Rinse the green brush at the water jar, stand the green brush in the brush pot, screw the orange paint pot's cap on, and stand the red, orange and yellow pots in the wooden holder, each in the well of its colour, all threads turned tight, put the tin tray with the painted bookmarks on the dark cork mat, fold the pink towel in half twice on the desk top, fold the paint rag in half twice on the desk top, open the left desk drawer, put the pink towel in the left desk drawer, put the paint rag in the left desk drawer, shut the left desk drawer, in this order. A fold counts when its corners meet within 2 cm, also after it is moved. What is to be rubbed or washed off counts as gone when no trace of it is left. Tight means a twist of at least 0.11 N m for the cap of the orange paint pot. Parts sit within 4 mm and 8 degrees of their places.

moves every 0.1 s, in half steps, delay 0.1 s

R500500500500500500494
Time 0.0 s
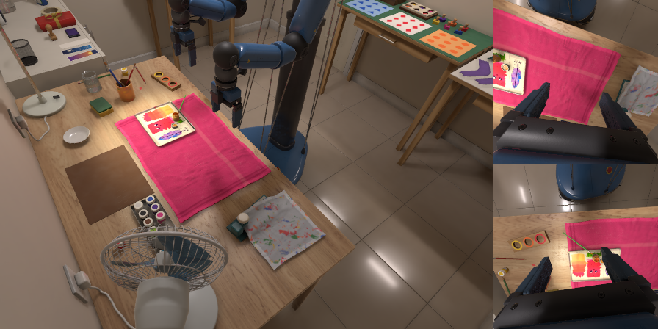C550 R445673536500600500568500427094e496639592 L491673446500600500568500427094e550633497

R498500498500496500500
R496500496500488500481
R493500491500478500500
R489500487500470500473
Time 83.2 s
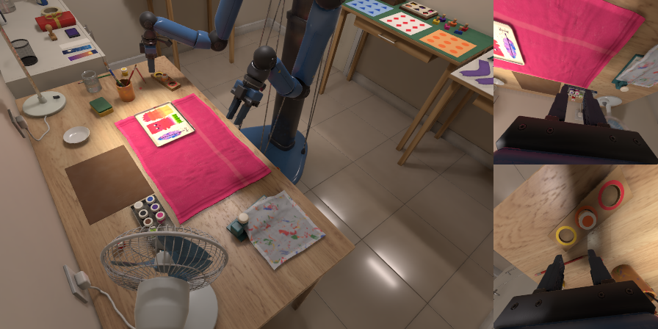C550 R391712578487599496526500404046e475680594 L497676445458582461568500427030e563683508

R420500520500510504500
R420502518500510504500
R423506517500510504500
R423510517500510504500
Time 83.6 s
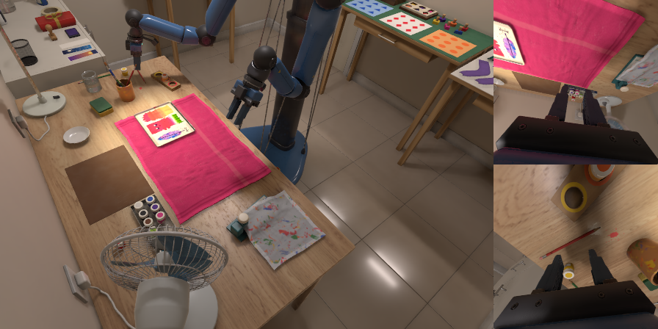C550 R371713583484599497518500402049e458673594 L497676445458582461568500427030e563683508

R431514513500508502500
R441514512500506502500
R457510509500504502500
R474506504500504500500
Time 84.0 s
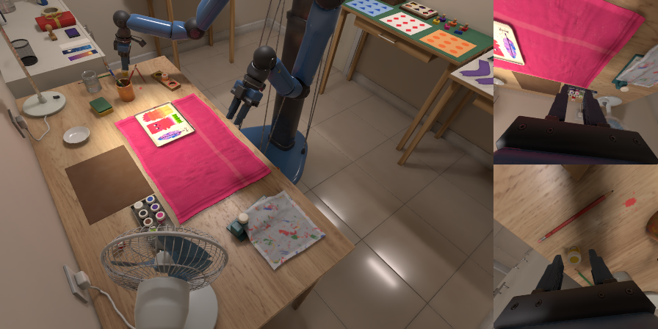C550 R359715586483599498513500401049e449667594 L497676445458582461568500427030e563683508

R486504501
R494502500
hold
hold
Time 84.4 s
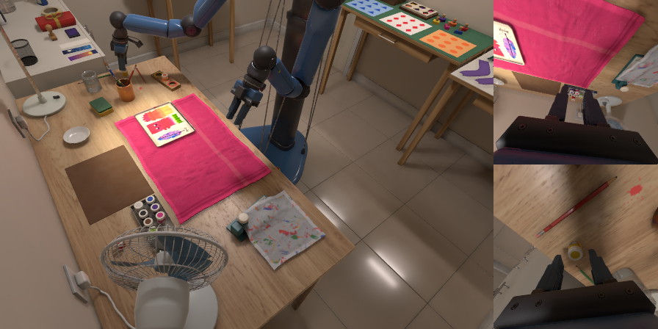C550 R356716586483599498512500401049e446664594 L497676445458582461568500427030e563683508

hold
hold
R498514500500500502497
R498526502500500502495
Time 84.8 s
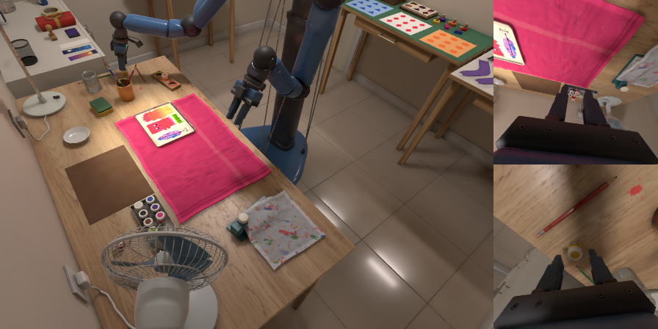C550 R356717586483598498512500401049e446664594 L497676445458582461568500427030e563683508

R498532502
R496530502
R498516500
R500504500
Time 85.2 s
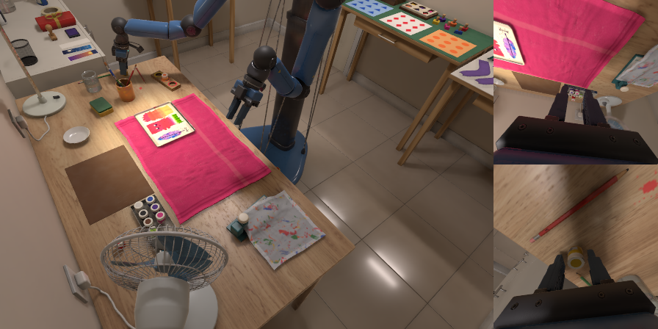C550 R355723586482598498512500401044e446664594 L497676445458582461568500427030e563683508

hold
R500498500500500500495
hold
R500500500500500500495
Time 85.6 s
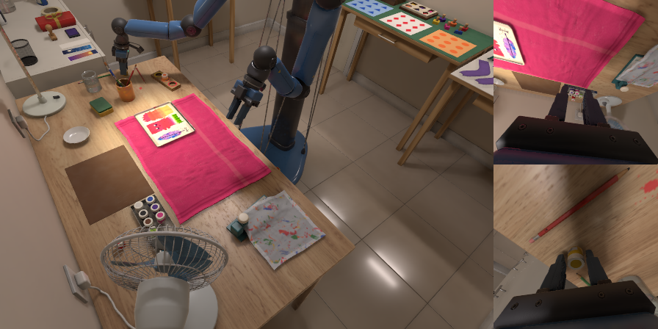C550 R355723586482598498512500401039e446664594 L497676445458582461568500427030e563683508

hold
R500500500500500500495
hold
R500498500500500500495
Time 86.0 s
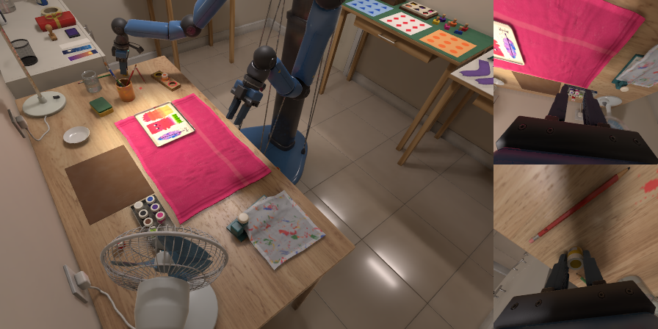C550 R355724586482598498512500401029e446664594 L497676445458582461568500427030e563683508

hold
hold
hold
R502484500
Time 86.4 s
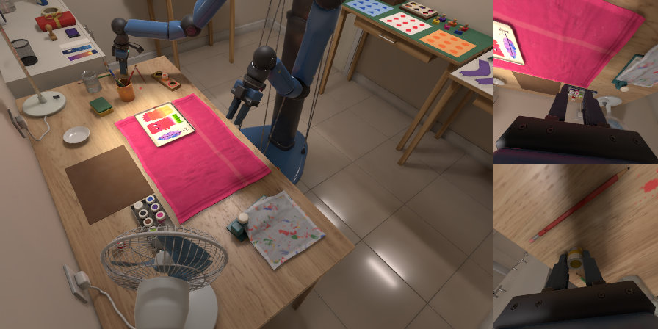C550 R355723586482598498512500401029e445664594 L497676445458582461568500427030e563683508

R508470501
R526464500
R544466499500498500500
R556474496
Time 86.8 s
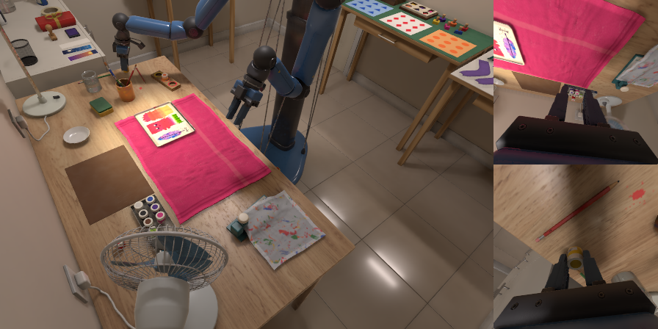C550 R359717586482598498512500401029e448666594 L497676445458582461568500427030e563683508

R565484495500498498500
R569490495500496498500
R568494497
R568498497500498500500
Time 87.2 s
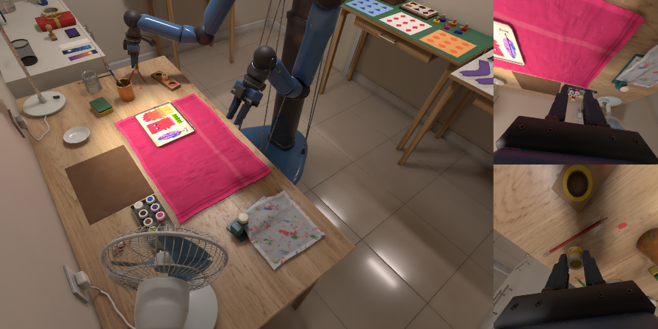C550 R374714585482598497515500401029e460674594 L497676445458582461568500427030e563683508

R567502495500496498500
R567504495500496498500
R567508495500496500500
R560510496500496500500
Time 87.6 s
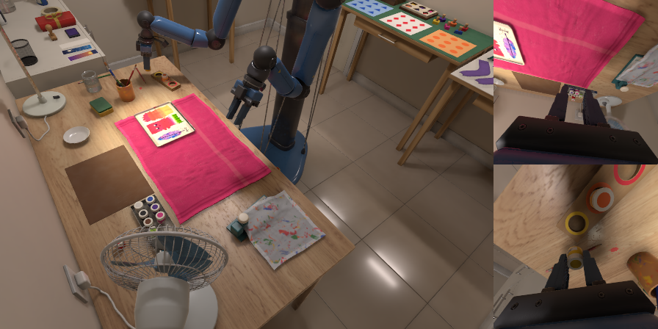C550 R388714584482598497517500401029e473680595 L497676445458582461568500427030e563683508

R550512496
R534512496
R520510497
R510508499
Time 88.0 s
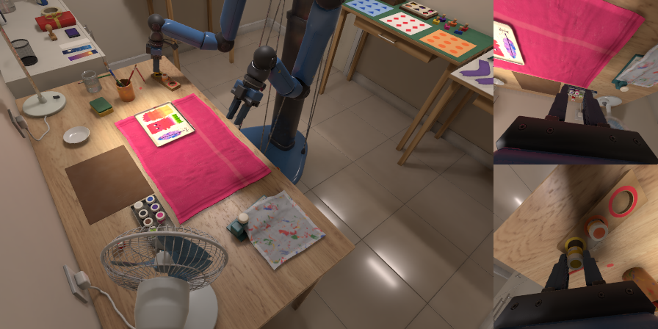C550 R398717583482598497518500402029e483683596 L497676445458582461568500427030e563683508

R504504498
hold
hold
hold
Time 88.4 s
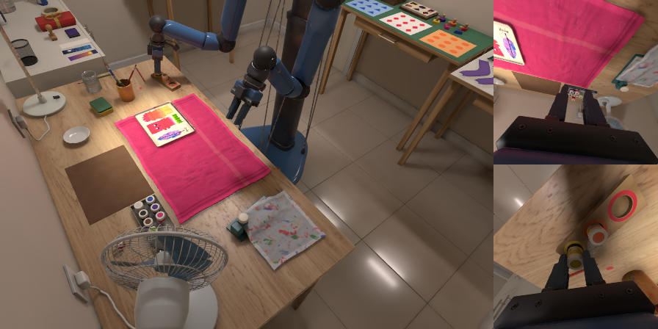C550 R399718583483598497518500402029e485683596 L497676445458582461568500427030e563683508

R500502500500498500500
R500508500
R502512502
R502512502
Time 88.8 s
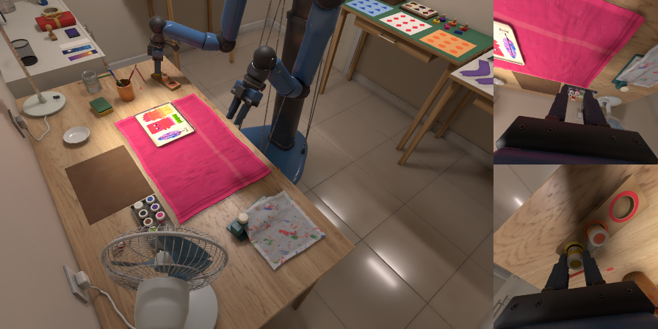C550 R399719583483598497519500402029e486683596 L497676445458582461568500427030e563683508

R500510500
R500510500
R500508500
R500504500
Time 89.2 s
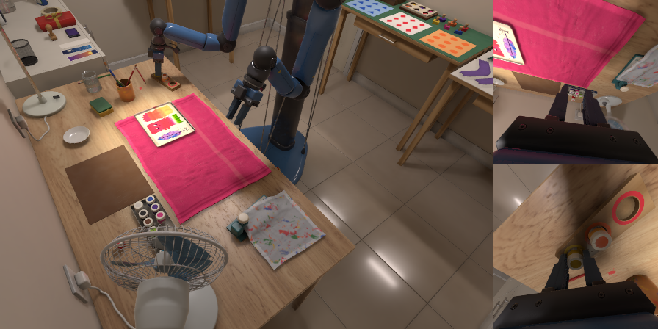C550 R399721583483598497519500402029e486683596 L497676445458582461568500427030e563683508

hold
hold
R500500500500500500514
hold
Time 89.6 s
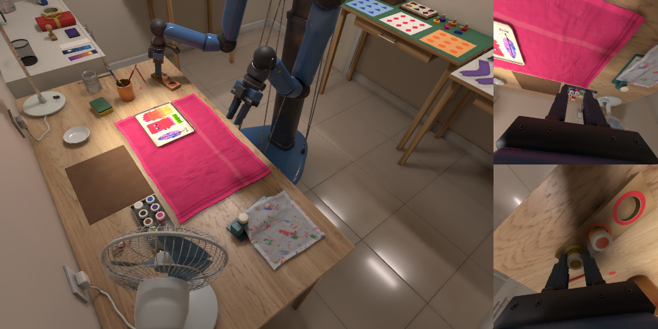C550 R399722583483598497519500402029e486683596 L497676445458582461568500427030e563683508

hold
hold
hold
hold
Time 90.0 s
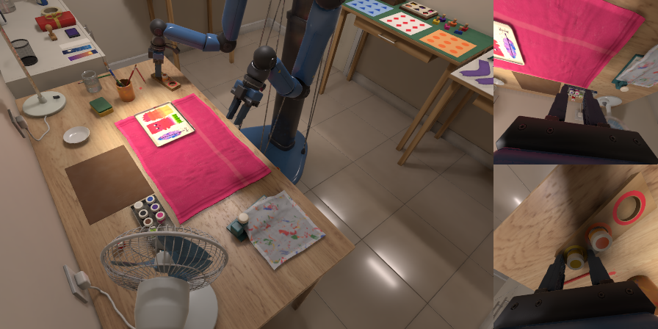C550 R399722583483598497519500402043e486683596 L497676445458582461568500427030e563683508

hold
hold
R502480500500500502500
R504458498500498504500
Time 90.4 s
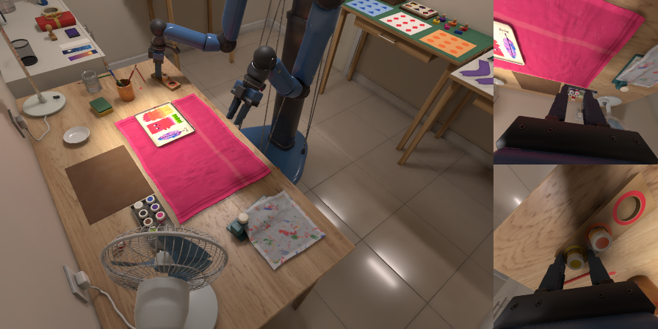C550 R399721583483598497519500402043e486683596 L497676445458582461568500427030e563683508

R511440485497492510500
R518432469495486516500
R528438450495482518500
R535450436495480518503
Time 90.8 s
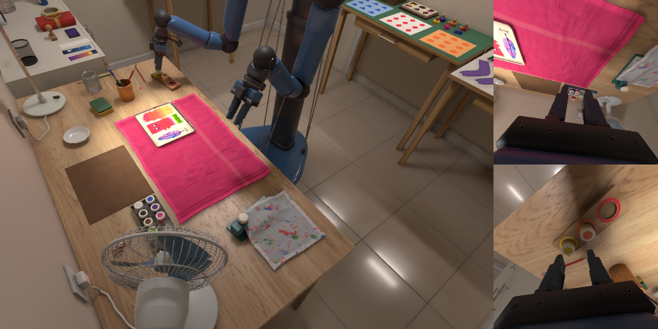C550 R402708578474596493526500404043e489684596 L497676445458582461568500427030e563683508

R537458428493480516500
R537460426493480516500
R535458426493480516500
R531454426493480516504
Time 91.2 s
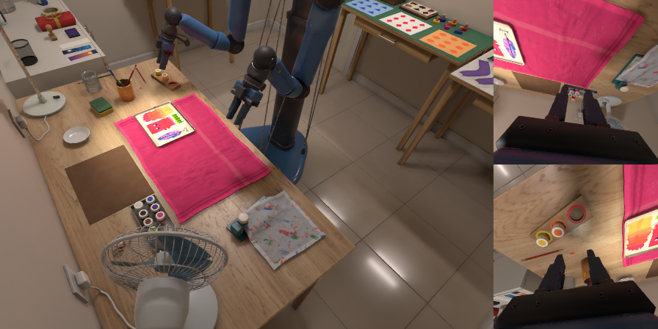C550 R411698562464592484541500409046e496684596 L497676445458582461568500427030e563683508

R526456424493482514500
R522456419493482512500
R518456417493482512500
R516458417491484509500
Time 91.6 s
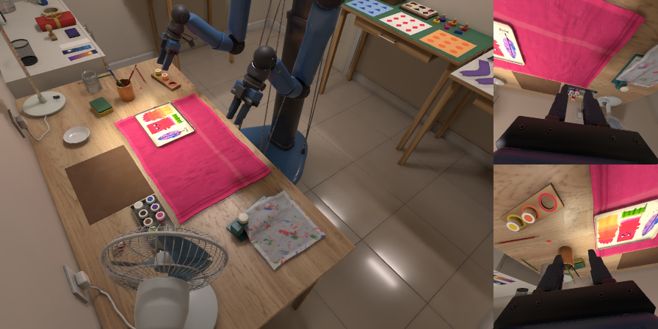C550 R416688545457587474553501415047e496684595 L497676445458582461568500427030e563683508

R512460417491484509503
R510462418491484509500
R509466424491484507500
R507472434494486506500
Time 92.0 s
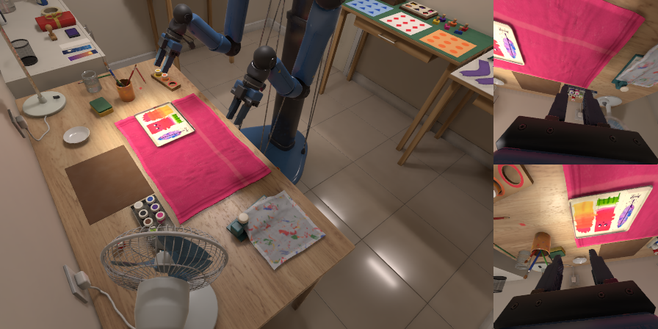C550 R419679526455581464563500422050e491683589 L497676445458582461568500427030e563683508

R504478450496490504500
R502484466496494504500
R501492482 L500498500
hold
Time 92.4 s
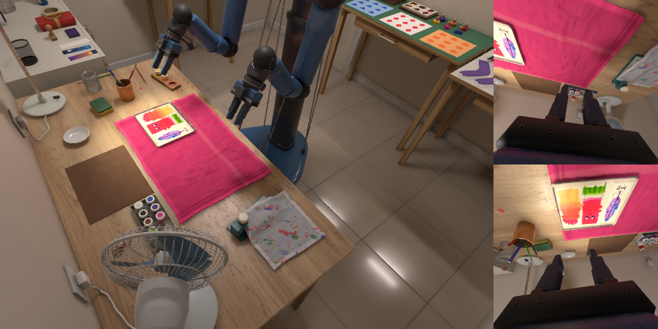C550 R420675516455579458568500427050e488682584 L497676445458582461568500427030e563683508

hold
L500500500
B501500501
B505503507
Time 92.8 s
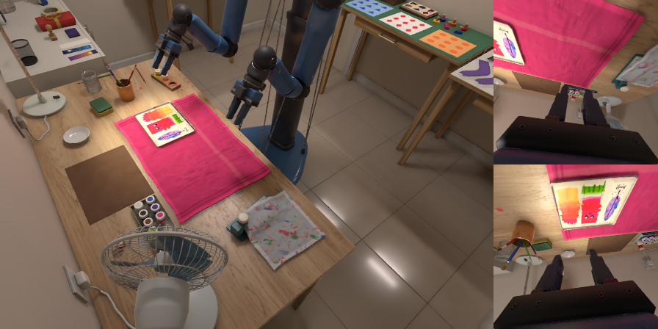C550 R420675516455579458568500427050e488682584 L497676445458582461568500427030e563683508

B513508518
B521513530
B527517537
B530519541
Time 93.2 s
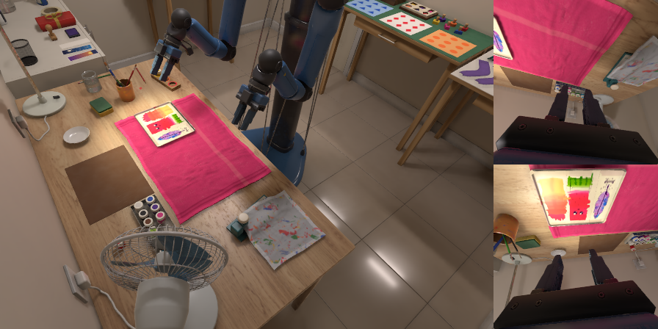C550 R422675501458578455573500432050e486682575 L503675435461582458573499432030e565683502

B529518539
B523515533
B515510523
B507504511
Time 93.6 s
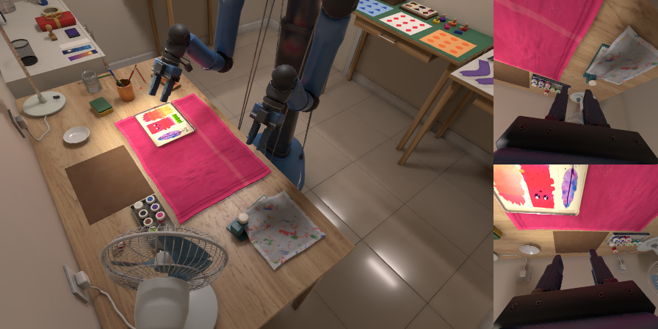C550 R427676471463579451580500440050e483682552 L516676414466582454580500440030e570683490

hold
L498496506500500500500 B499500501
B501501503
L502500498 B504502504
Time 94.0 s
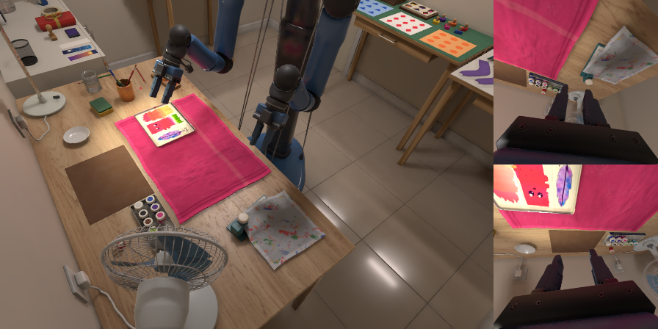C550 R428675470464579450581500441050e483682549 L517675414466582454581500441030e571683488

B505502505
B505503506
B506503507
B506504508
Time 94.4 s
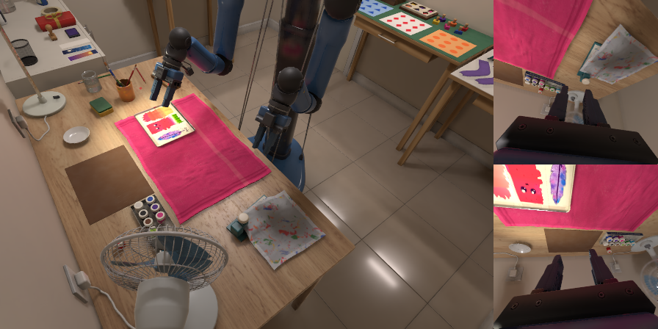C550 R429675465464579450582500442050e482682546 L520676411467582453582500442030e571683486

B506504509
B507504510
B508504511
B508505512
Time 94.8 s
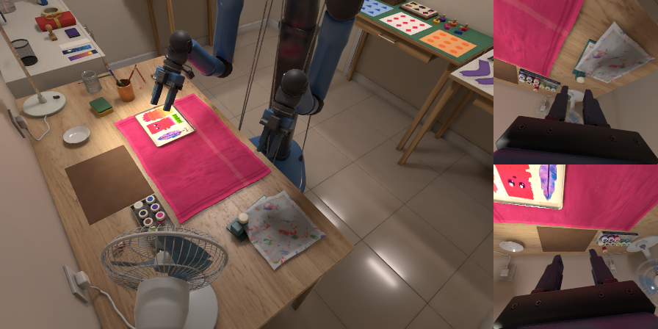C550 R432675458466579449583500445050e482682541 L524676407468582452583500445030e573683484

B508505512
B509505512
B509505512
B509506512
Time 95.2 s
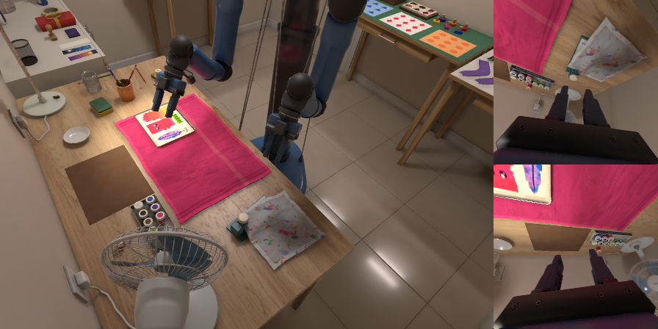C550 R435675448468579447586500448050e482682532 L529676401470582451586500448030e575683479

B509506513
B509505513
B509505512
B508505511
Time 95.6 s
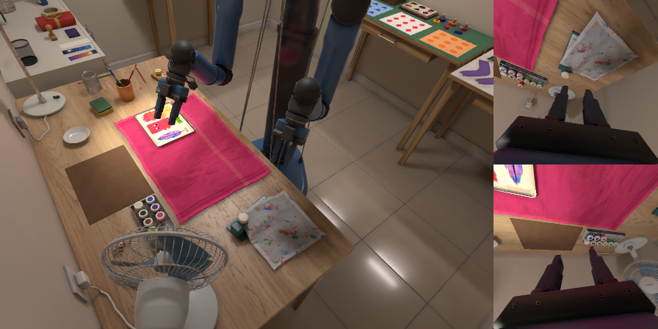C550 R438675440470579446587500451050e482682526 L534676396472582450587500451030e577683477

B508505511
B508504511
B508504511
B507504510
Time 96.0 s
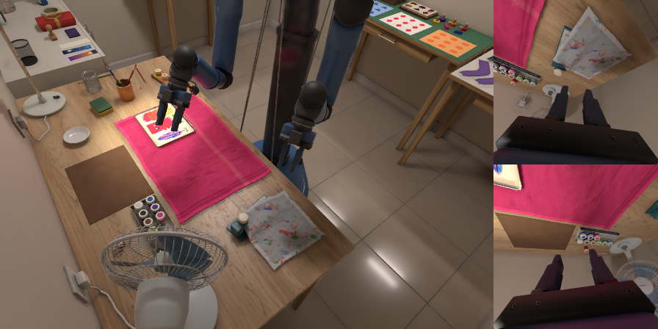C550 R442675433472579445589500454050e483682520 L539676392474582449589500454030e579683473

B506504508
B505504507
B504503507
B504502506
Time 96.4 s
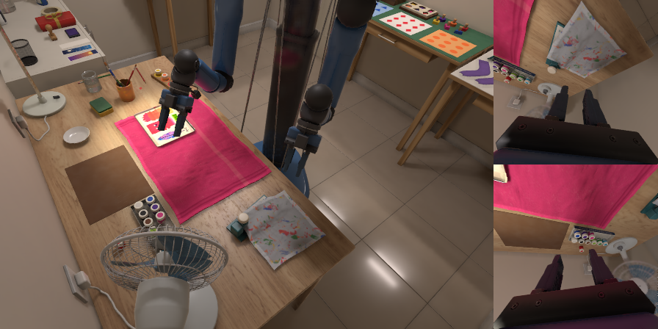C550 R445675427473579444590500457050e484682515 L543676388475582448590500457030e581683471

B503501504
B502501503
B501501502
hold
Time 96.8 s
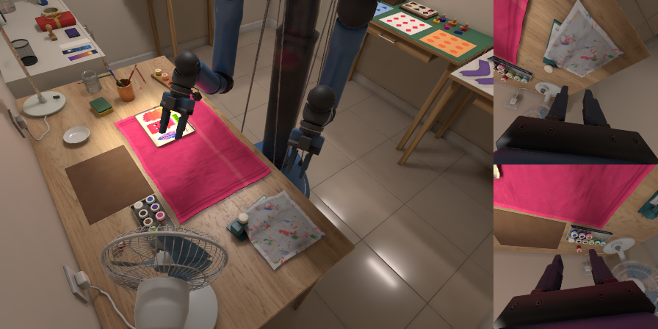C550 R446675424474579444591500458050e484682512 L544676387476582448591500458030e582683470

hold
B502501501
B503501503
B503502504
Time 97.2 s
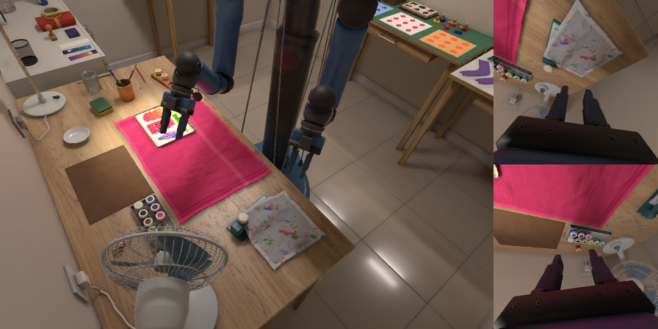C550 R446675423474579444591500458050e484682512 L545675387476582448591500458030e582683470

B503502505
B504502505
B504502506
B504503506
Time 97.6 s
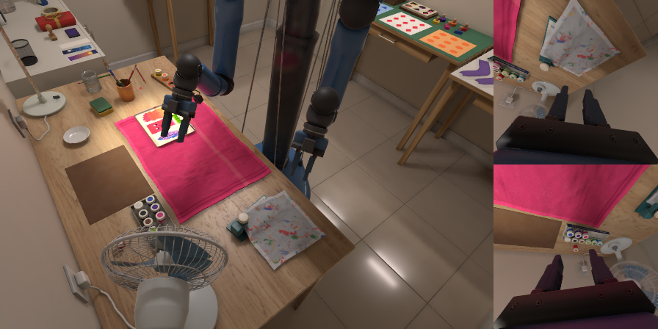C550 R448675420475579444591500459050e484682509 L547676385477582448591500459030e583683468

B504503506
B504502505
B504502505
B503502504
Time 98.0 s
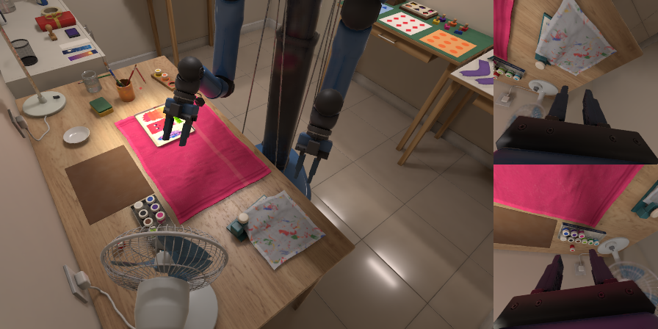C550 R450675416476579443592500461050e485682506 L550676382477582447592500461030e585683467

B502501503
B502501503
hold
L500500500
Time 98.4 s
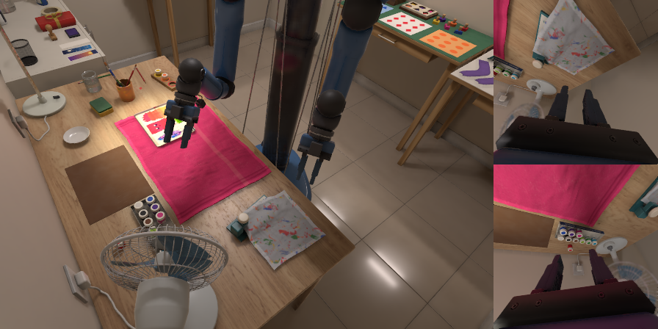C550 R451675414477579443593500462050e485682504 L552676381478582447593500462030e585683466

hold
hold
hold
R500504500 L500504500
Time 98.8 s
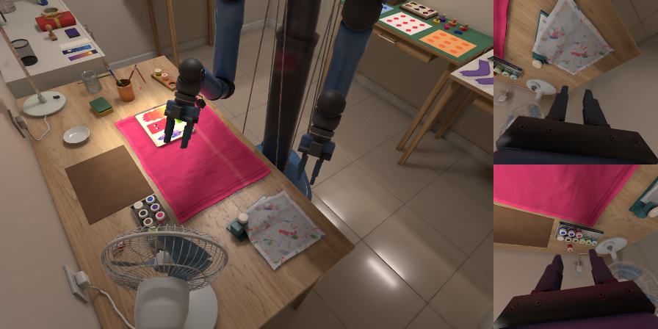C550 R451675414477579443592500462050e485682504 L552676381478582447592500462030e586683466

R500518500e500518500 L500518500e500518500
R500534500e500536498 L500534500e500536498
R500546500e500544502 L500546500e500544502
R500550500e502542506 L500548500e502542506
